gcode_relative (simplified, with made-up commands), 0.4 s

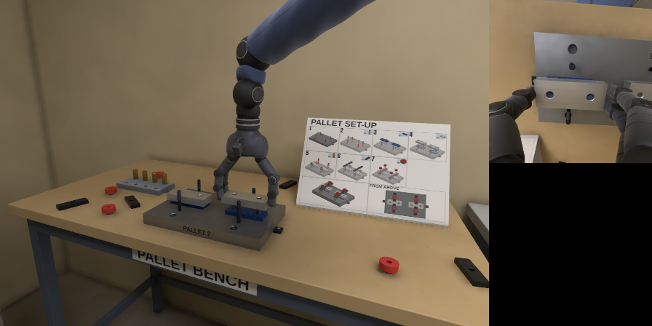R 558 -475 948, 0 0 -100, 29 96 0, 118, tips 0 -71 177, 15 70 178, -15 70 179. Base. Camera -187 -543 1239, 96 10 -26, 10 -99 1

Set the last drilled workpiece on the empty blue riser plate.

G91 G1 X0.5 Y-0.8 Z-9.2 A0.0 B0.1 C-0.5 S103.4
